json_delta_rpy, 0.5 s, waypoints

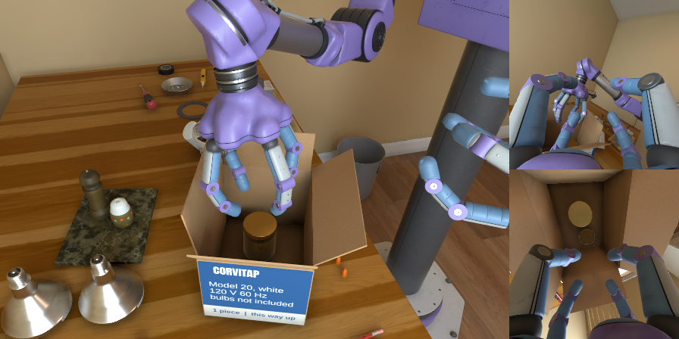R 729 -32 251, -2 25 -97, 9 97 24, 75, tips 0 -48 179, 47 0 178, 0 47 179, -48 0 179. L 597 179 428, 31 -90 31, -49 13 86, 88, tips 0 53 179, 54 0 179, 0 -54 179, -54 0 179. Camera 1028 312 678, -50 -59 -64, -77 64 1

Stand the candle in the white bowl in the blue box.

{"right": {"position": {"x": 15.3, "y": -41.2, "z": 54.0}, "rotation": {"roll": 2.3, "pitch": -1.2, "yaw": -12.8}, "thumb": {"thumb_x": 0.0, "thumb_y": -0.3, "thumb_z": 0.0}, "index": {"index_x": 0.4, "index_y": 0.0, "index_z": 0.0}, "middle": {"middle_x": -0.9, "middle_y": 0.6, "middle_z": 0.0}, "ring": {"ring_x": -0.1, "ring_y": 0.0, "ring_z": 0.1}}, "left": {"position": {"x": 0.3, "y": -0.2, "z": -0.1}, "index": {"index_x": -1.0, "index_y": -0.2, "index_z": -0.8}, "middle": {"middle_x": 0.0, "middle_y": 0.7, "middle_z": -0.7}, "ring": {"ring_x": -0.7, "ring_y": 0.2, "ring_z": -0.9}}}
